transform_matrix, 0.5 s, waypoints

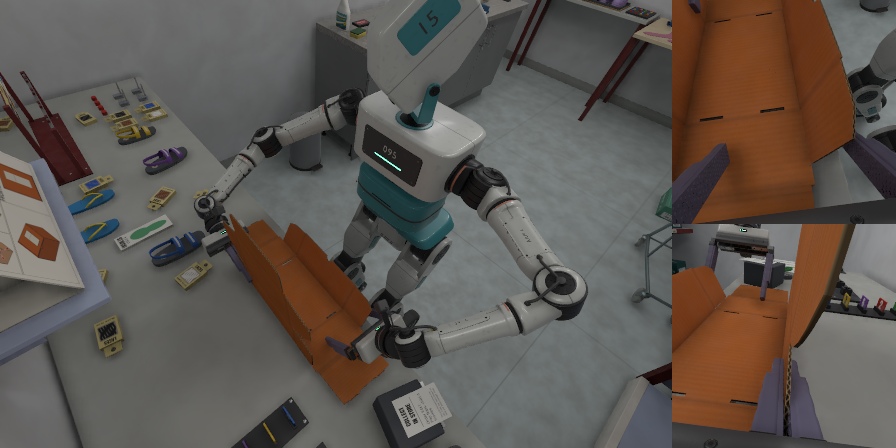R 576 -84 869, 4 95 -32, 100 -4 -1, 3. L 454 209 856, -3 -65 -76, -100 5 0, 128. Base. Camera 777 431 1730, -47 -45 -76, -74 67 6
right matrix: 0.026 0.999 0.037 0.576 0.322 -0.044 0.946 -0.084 0.946 -0.013 -0.323 0.869; gripper: 0.003
left matrix: -0.041 -0.999 -0.030 0.454 -0.762 0.051 -0.645 0.209 0.646 -0.004 -0.763 0.856; gripper: 0.128
base: 0.000 0.000 0.000

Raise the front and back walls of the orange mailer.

right matrix: 0.018 0.999 0.042 0.577 0.324 -0.045 0.945 -0.086 0.946 -0.003 -0.325 0.864; gripper: 0.000
left matrix: -0.040 -0.999 -0.031 0.457 -0.763 0.050 -0.644 0.219 0.645 -0.002 -0.764 0.852
